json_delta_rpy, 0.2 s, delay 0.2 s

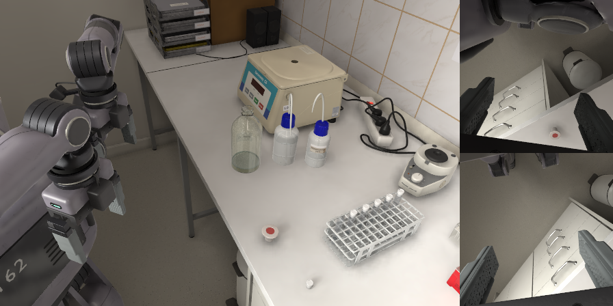R 275 47 314, 0 0 -100, 0 100 0, 94. L 171 236 305, 3 0 -100, 1 100 0, 94. Camera 611 -214 778, -28 72 -64, 93 37 0

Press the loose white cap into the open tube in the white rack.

{"left": {"position": {"x": 44.4, "y": 5.3, "z": -19.5}, "rotation": {"roll": -0.4, "pitch": -3.5, "yaw": -0.9}, "grip": 0.45}}
